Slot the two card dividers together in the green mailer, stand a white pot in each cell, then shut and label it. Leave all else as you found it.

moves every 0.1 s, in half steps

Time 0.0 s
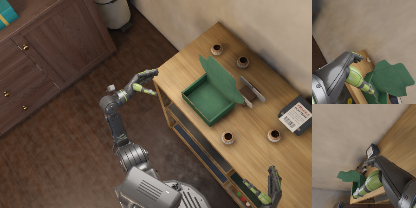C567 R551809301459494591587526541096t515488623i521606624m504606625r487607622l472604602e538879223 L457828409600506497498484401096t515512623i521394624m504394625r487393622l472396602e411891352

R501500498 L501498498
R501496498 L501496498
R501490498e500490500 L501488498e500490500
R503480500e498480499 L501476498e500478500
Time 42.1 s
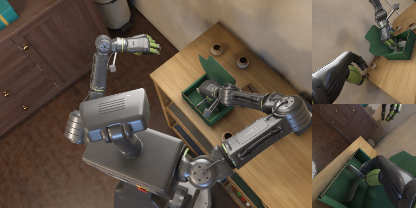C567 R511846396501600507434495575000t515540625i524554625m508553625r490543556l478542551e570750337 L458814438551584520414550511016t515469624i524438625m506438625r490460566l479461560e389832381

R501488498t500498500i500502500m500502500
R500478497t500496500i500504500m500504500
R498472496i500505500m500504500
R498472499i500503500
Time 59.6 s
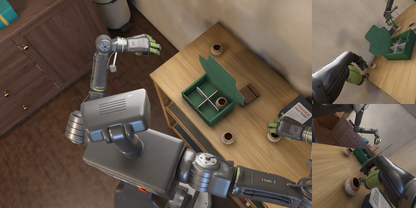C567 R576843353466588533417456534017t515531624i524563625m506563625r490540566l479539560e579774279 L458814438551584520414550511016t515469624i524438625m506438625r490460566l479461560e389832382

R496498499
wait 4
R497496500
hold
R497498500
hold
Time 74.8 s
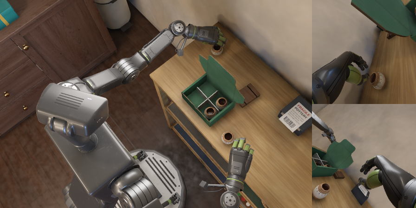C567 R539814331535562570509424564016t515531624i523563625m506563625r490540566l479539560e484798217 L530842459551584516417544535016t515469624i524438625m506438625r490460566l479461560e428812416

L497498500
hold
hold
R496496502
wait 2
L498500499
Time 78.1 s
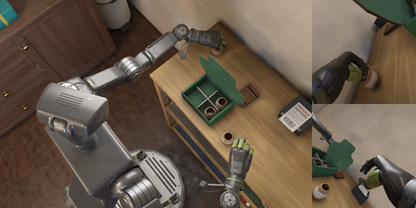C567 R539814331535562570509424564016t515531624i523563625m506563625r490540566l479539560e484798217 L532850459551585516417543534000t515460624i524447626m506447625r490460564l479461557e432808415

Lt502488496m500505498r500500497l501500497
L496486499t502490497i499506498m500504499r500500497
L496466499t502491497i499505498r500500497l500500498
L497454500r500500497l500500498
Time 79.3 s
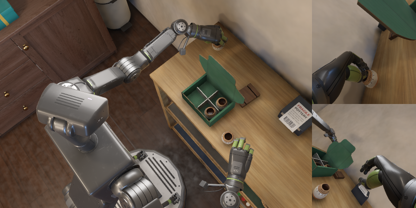C567 R539814331535562570509424564016t515531624i523563625m506563625r490540566l479539560e484798217 L532840459551585515417544534000t515460624i524447625m506447625r490459557l478459551e429810416

L453472485500510503500
L426478474499516504500r500498499
L410484465497518503500
L404486463497520503500
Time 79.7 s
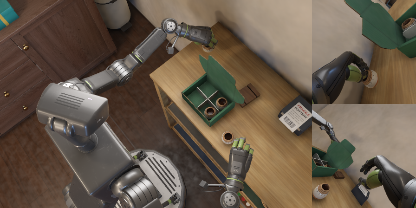C567 R539814331535562570508424564016t515531624i523563625m506563625r490540566l479539560e484798217 L518835453550586511419542542000t515460624i524447625m506447625r490457556l478458551e418819416

L403486460499522504500
L407484456499524504500
L420484443499524504500
L434482426502526501500
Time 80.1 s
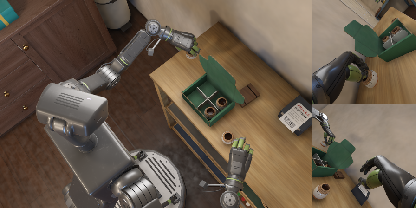C567 R539814331535562570509424564016t515531624i523563625m506563625r490540566l479539560e484798217 L499833443548587503426539555000t515460624i524447625m506447625r490457556l478458551e403825416

L452480413503528500500
L474480405506528499500
L498482401508528499500
L520482403508530499500
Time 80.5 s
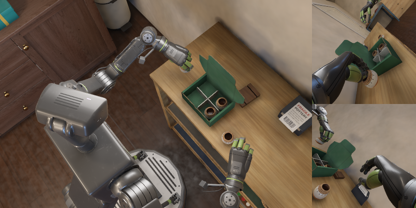C567 R539814331535562570508424564016t515531624i523563625m506563625r490540566l479539560e484798217 L493829422549587497439536570000t515460624i524447625m506447625r490457556l478458551e398829413

L542482416506532502500
L569482437506532505500
L581488457506530505500t502488496m500504498
L579496469505528507500t502487495m500505498e588446509
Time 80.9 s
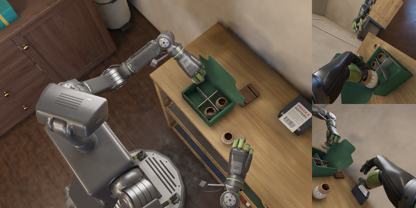C567 R539814331535562570509424564016t515531624i523563625m506563625r490540566l479539560e484798217 L507826408544589491456530585000t515460624i524447625m506447625r490457556l478458551e414823413

L559510481503520505500e559454509
L525526495502510501500e519480508
L502528501e495498506
Lt501489496i499506498m499505498
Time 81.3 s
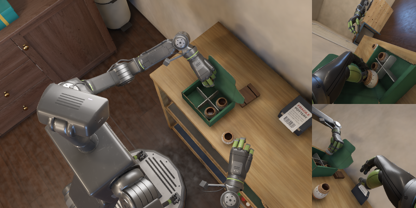C567 R539814331535562570509424564016t515531624i523563625m506563625r490540566l479539560e484798217 L515831405541591488464528589000t515460624i524447625m507447625r490457556l478458551e421817415

L497500500t501491497i499505498m499504498
hold
hold
L497498500
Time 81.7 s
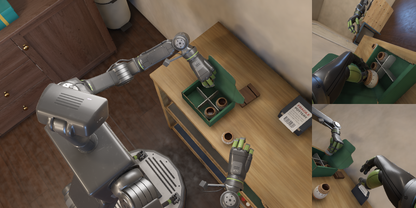C567 R539814331535562570509424564016t515531624i523563625m506563625r490540566l479539560e484798217 L515832405541590488464528589000t515461624i524447625m506447625r490457556l478458551e421817415

L496502502
L494518501501498498500
L496538499
L496554499
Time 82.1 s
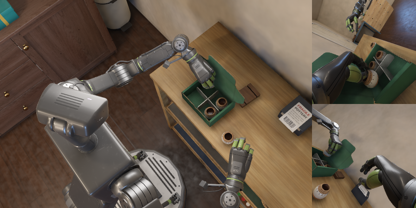C567 R539814331535562570509424564016t515531624i523563625m506563625r490540566l479539560e484798217 L514836405542590489463528589000t515461624i524447625m506447625r490457556l478458551e420819414

L496558499
L496548499
L497536500
L497528500
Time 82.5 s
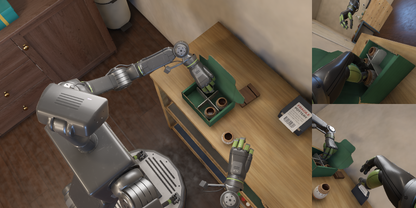C567 R539814331535562570509424564016t515531624i523563625m506563625r490540566l479539560e484798217 L514847405542590489463528589000t515461624i524447625m506447625r490457556l478458551e418822412

L497522500
L497510500500498500500
hold
hold
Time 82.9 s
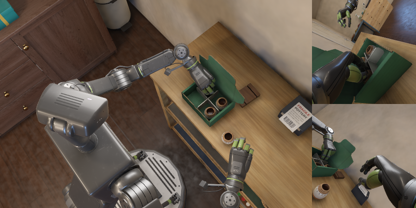C567 R539814331535562570509424564016t515531624i523563625m506563625r490540566l479539560e484798217 L514850405542590489462528588000t515461624i524447625m506447625r490457556l478458551e418823411

hold
L496498505t501495498i499503499m500502499
Lt500501500i500501500m500501500
L495498506t500502500i500498500m500498500
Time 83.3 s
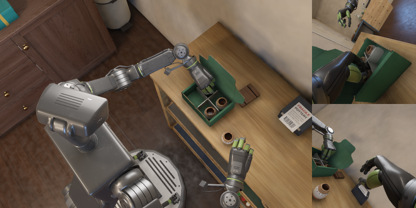C567 R539814331535562570509424564016t515531624i523563625m506563625r490540566l479539560e484798217 L514850405542590490462528588000t515462624i524447625m506447625r490457556l478458551e418823411

L495496506t500504500i500496500m500495500
L495484503t500507500i501491500m500491500r500501502l500501501
L496468502t500505500i500491500r500504504l501503503
L497450500i500495500r500501505l501502505
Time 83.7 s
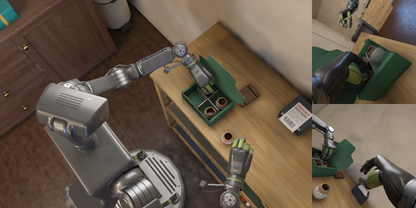C567 R539814331535562570509424564016t515531624i523563625m506563625r490540566l479539560e484798217 L514847406542590490462528588014t515468624i525439625m506439625r490458558l478460552e418822412

L499440494r500501503
L508448471498496499500i499500500r500499505l500500502
L517464444495492496500l500500502e503504493
L523482421493490497500e500508490
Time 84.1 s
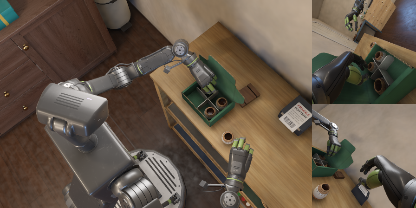C567 R539814331535562570509424564016t515531624i523563625m506563625r490540566l479539560e484798217 L516837400543590490460529587016t515468624i524437625m506438625r490459563l479461556e419821413

L526490408493488497500r500500502l500500502e501506493
L528496402492486494500l500500502e502504494
L528496402492486494500r500501501e508508481
L528496402491488495500r500501501l501500502
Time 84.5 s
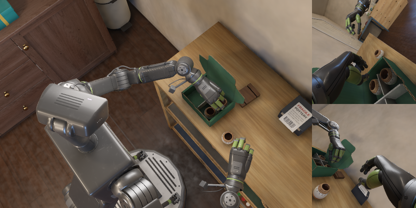C567 R539814331535562570509424564016t515531624i523563625m506563625r490540566l479539560e484798217 L523836379547588489453535581016t515468624i523437625m506437625r490459565l478461559e419823410

L527496401491488495500
L528498402494486495500
L527496406494486495500
L523508421494490495500
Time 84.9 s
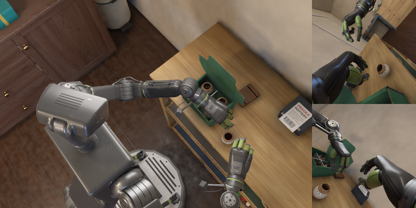C567 R539814331535562570509424564016t515531624i523563625m506563625r490540566l479539560e484798217 L529835358551586489447541574016t515469624i523437625m506437625r490460566l479461560e424827399

L518520440495492496500e512510463
L509532466e506502489
L504532485e501500498
L501522498
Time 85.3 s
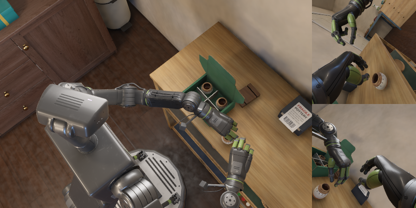C567 R539814331535562570509424564016t515531624i523563625m506563625r490540566l479539560e485797217 L533842349552585489445543571016t515468624i523437625m506437625r490460566l479461560e426828394

hold
hold
hold
L498514496
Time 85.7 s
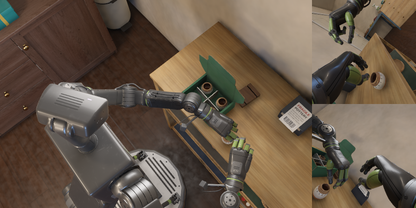C567 R539814331535562570508424564016t515531624i523563625m506563625r490540566l479539560e484798217 L533843349552584489445544571016t515468624i523437625m506437625r490460566l479461560e425828394

L501532493498500499500
L502538491
L502532491
L501518496
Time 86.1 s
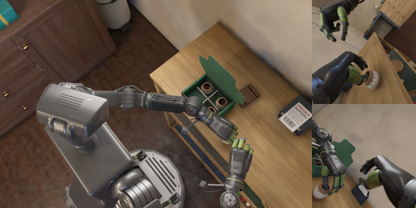C567 R539814331535562570509424564016t515531624i523563625m506563625r490540566l479539560e484798217 L534850347553584488445544571016t515468624i523437625m506437625r490460566l479461560e425829392

L498506499
hold
hold
Lt500499500i500502500m500502500
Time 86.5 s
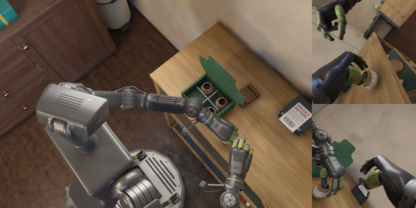C567 R539814331535562570509424564016t515531624i523563625m506563625r490540566l479539560e484798217 L534851347553584488445544571016t515468624i523437625m506437625r490460566l479461560e425829391

Lt500496500i500505500m500505500
Lt500496500
Lt500496500i500505500m500505500
Lt500496500i500505500m500505500
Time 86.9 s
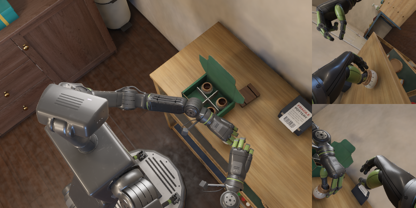C567 R539814331535562570509424564016t515531624i523563625m506563625r490540566l479539560e484798217 L534851347553584488445544571008t515465624i523442625m506443625r490460566l479461560e425829391

Lt500496500i500505500m500505500
Lt500496500i500505500m500505500
Lt500495500i500504500m500504500
Lt500496499i500502499m500501499l500500499
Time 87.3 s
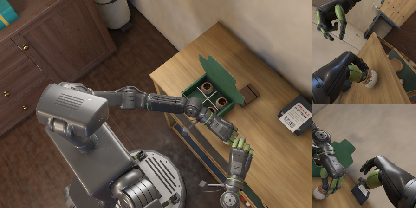C567 R539814331535562570509424564016t515531624i523563625m506563625r490540566l479539560e484798217 L534851347553584488445544571000t515462625i524447626m506447626r490460566l479461560e425829391

Lt501490496i499504497m500503497r500500498l500500498
Lt501485494i498506497m499506496r500500497l500500497
hold
Li498507498m499507497r500500497l501500497
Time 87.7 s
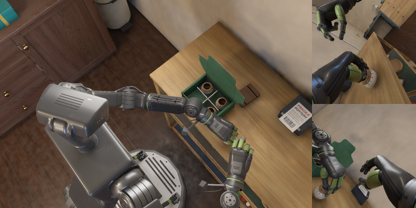C567 R539814331535562570509424564016t515531624i523563625m506563625r490540566l479539560e484798217 L534851347553584488445544571000t515460624i524447625m506447625r490460563l479461557e425829391

Lr500500497
Ll501499498
Lt502487495r500500497l500500498
L497496500
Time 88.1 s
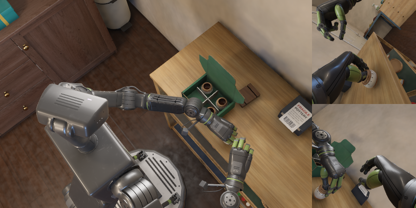C567 R539814331535562570509424564016t515531624i523563625m506563625r490540566l479539560e484798217 L534851347553584488445544571000t515460624i523448625m506448625r491460560l479460554e425829391

L497482500r499500497l500500498
L499462502
L499450502
L497452500r500499499l500499499e513486513
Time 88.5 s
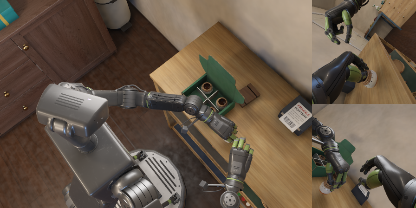C567 R539814331535562570509424564016t515531624i523563625m506563625r490540566l479539560e484798217 L534844347553584488445544571000t515461624i523448625m506448625r490460558l479460552e426828392

L497468500e511486514
L497486500500502500500
Lr500499499l500499499
hold
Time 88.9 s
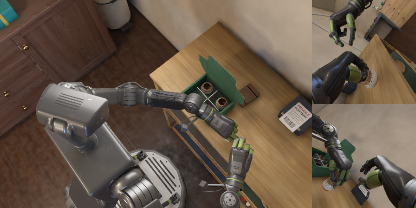C567 R539814331535562570509424564016t515531624i523563625m506563625r490540566l479539560e484798217 L534841347553584488446544571000t515461624i523448625m506448625r490459557l478459551e427826395

hold
L492484509r500498499
L485464521502500501500
L473452543505500504500
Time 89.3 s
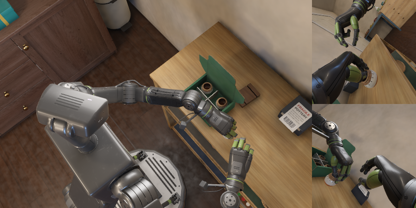C567 R539814331535562570509424564016t515531624i523563625m506563625r490540566l479539560e484798217 L532836350552585489445543572000t515461624i523448625m506448625r490457556l478459551e427826397

L458450564507500508500
L449454579507498508500
L444462586508498506500
L442476587506500505500
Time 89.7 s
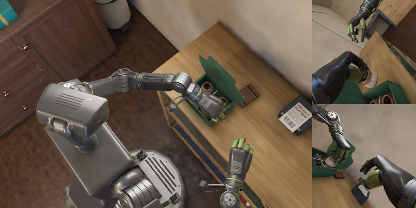C567 R539814331535562570508424564016t515531624i523563625m506563625r490540566l479539560e484798217 L521828367548588494442536573000t515461624i523448625m506448625r490457556l478459551e421822409

L439484587506502505500
L437492588506500505500
L437496588506500505500
L439502582506500505500
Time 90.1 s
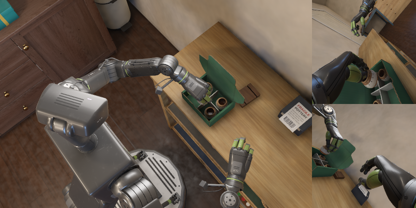C567 R539814331535562570508424564016t515531624i523563625m506563625r490540566l479539560e484798217 L508827387545589498441531575000t515461624i523448625m506448625r490457556l478459551e408819421

L445506574506500505500e445492530
L461520548505500504500
L482534522
L496530505
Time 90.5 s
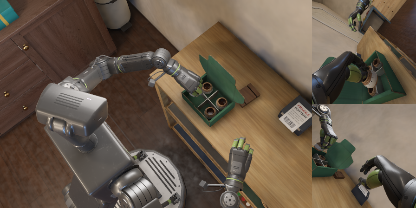C567 R539814331535562570508424564016t515531624i523563625m506563625r490540566l479539560e484798217 L501833395543590500441528576000t515461624i523448625m506448625r490457556l478459551e399819425

hold
hold
hold
L497518500500502500500
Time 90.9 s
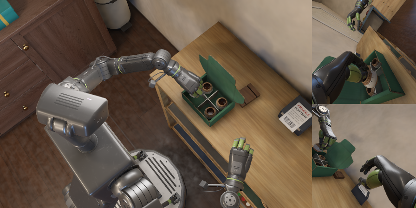C567 R539814331535562570509424564016t515531624i523563625m506563625r490540566l479539560e484798217 L502834395543590500441528576000t515461624i523448625m506448625r490457556l478459551e398820424

L498540499
L498554499
L498556499501500498500
L498548499
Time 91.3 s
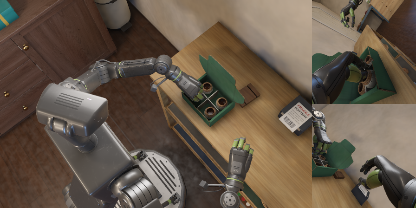C567 R539814331535562570509424564016t515531624i523563625m506563625r490540566l479539560e484798217 L502846395543590500441528576000t515461624i523448625m506448625r490457556l478459551e396823422

L497536500
L497526500
L497520500
L497510500
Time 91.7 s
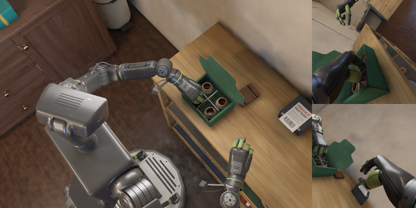C567 R539814331535562570509424564016t515531624i523563625m506563625r490540566l479539560e484798217 L502851395543590500442528576000t515460624i523448625m506448625r490457556l478459551e395825420

hold
hold
R497492510500500503500t500497500i500503500m500503500 L493502502t500494498i499504499m500503499
R498488522501502508500 L493502505t501500500i500501500m500501500
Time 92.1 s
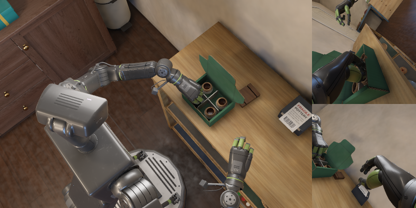C567 R539813333534563570510424564019t515530624i523564625m506564625r490540566l479539560e485797217 L502851395544590500442528576000t515461624i523447626m506448625r490457556l478459551e395825420

R498488524501502511500 L492502507t500502500i500498500m500498500
R498488524501500511500 L492498507t500504500i500494500m500496500
R498484532500500513500 L495484503t500509500i501488501m500490500r500501502l500501501
R499480536500502516500 L496466502t500507500i500490500m500490500r500504503l501503503
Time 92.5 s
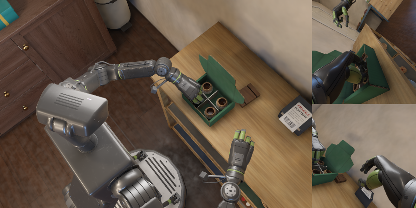C567 R539811339528566570518425563022t515529624i523566625m506565625r490540566l479539560e493792219 L501849396543590500441528576013t515467624i524439626m506441625r490458557l478459551e394824420

R501480537502504517500 L497450500i500495499m500493500r500501505l501502505
R498482537503502515500 L497440500m500498500r500501504
R498482534503502515500e541466526 L497450500494494501500r499499505l500500502
R499482533500502516500e540466527 L497468500489484501500l500499503
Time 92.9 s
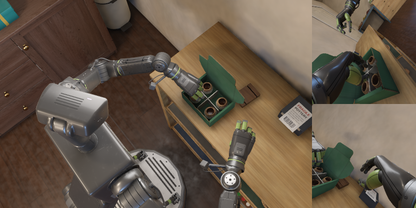C567 R539807347521567571528426561022t515529624i523566625m506565625r490540566l479539560e503785225 L501839396543590499439529573018t515470624i524436625m506437625r490459562l478461556e396821423

R500480531501502514500e534474525 L496482499486480501500r500500503
R499484533501502514500 L497490497486478501500r500500502l500500503
R500484531501502514500 L497496497486478501500
R498484532501500514500 L497496497484478500500r500501501
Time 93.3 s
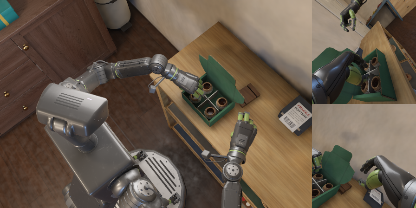C567 R539804354514569571537430560022t515529624i523566625m506565625r490540566l479539560e510780230 L501838395542591497427536559019t515470624i524436625m506437625r490459565l478461559e394824421

R498484532501502514500 L496496499484476500500r500501501
R499482533501502514500 L495496496483474502500
R501480537500502516500 L495496496483472502500l501500500
R500480541502502517500 L494496498482470501500
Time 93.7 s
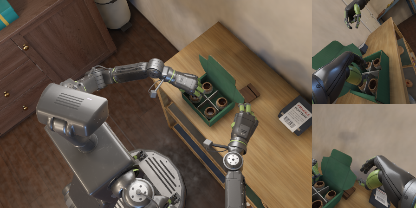C567 R539801362507569572546434559022t515529624i523566625m506565625r490540566l479539560e516772237 L500837394542590493417541538019t515470624i524436625m506437625r490460566l479461559e391828417

R500480541502502517500 L493496497480470502500
R499482540501502518500 L491496495482470503500
R500478541501502518500 L491494492482470503500
R500480541501502518500 L489496494480468502500
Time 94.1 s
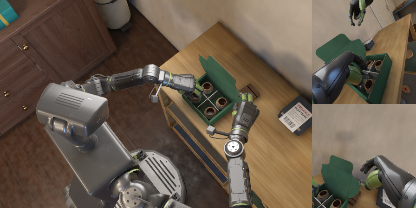C567 R539797371498569573555440558022t515529624i523566625m506565625r490540566l479539560e522762247 L499836393542590489411543512019t515470624i524436625m506437625r490460566l479461559e388833409

R501480540502502517500 L489496494480468502500
R500480541502502517500 L489498494482470503500
R500480541501504518500 L489496494482470503500
R500480541502504517500 L489498494482468503500
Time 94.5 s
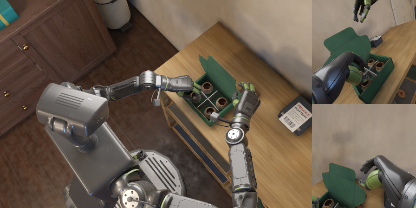C567 R540793380490567574564448556022t515529624i523566625m506565625r490540566l479539560e525753257 L497836392543589486410541484019t515470624i524436625m506437625r490460566l479461559e387839398

R498484537503502515500 L489500494483468502500
R495488535501502514500 L489500494482468501500e500516449
R496488533501502514500 L488500493482470501500e498510465
R495490532500500513500 L488500493483470502500e497506475
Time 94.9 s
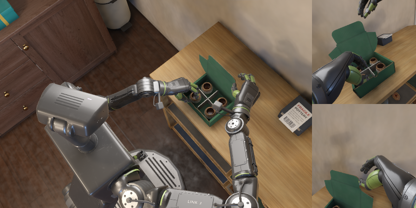C567 R539791387483564575570455555022t515529624i523566625m506565625r490540566l479539560e526747266 L495836391546587484417537458019t515470624i524436625m506437625r490460566l479461559e387843387

R493500525499500507500e502486532 L488500496483470502500e501504480
R488508518e501494527 L491504495486474501500e499502489
R486514514e502500523 L494520495490484502500e488498506
R487510513502500501500e502500520 L496528499e482496516
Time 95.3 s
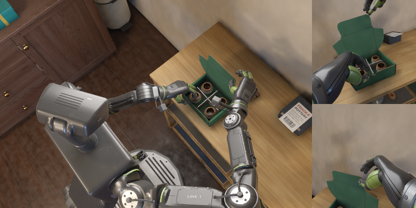C567 R537793391481564575571456555022t515529624i523566625m506565625r490540566l479539560e527745272 L494839390548586484424531442019t515470624i524436625m506437625r490460566l479461559e386843385

Re501500511 L497518500e487498513
R496500502 Le495500506
hold
L497498500
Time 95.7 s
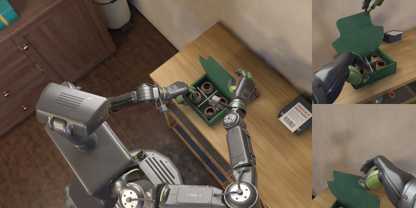C567 R537793392481563575571457555022t515529624i523566625m506565625r490540566l479539560e527745273 L494841390548586484424531442019t515470624i524436625m506437625r490460566l479461559e384842387

L497498500
R497498500t500502500i500498500m500498500 Lt500499500i500501500m501502500
R491502508500500497500t500505500i500495500m500496500 L496506499498498499500t500496500i500504500m501505500
R481508518501500496500m500496500 L494514498m500505500
R474514523t500504500i500495500m500496500 L496520499t500496500i500504500m500505500
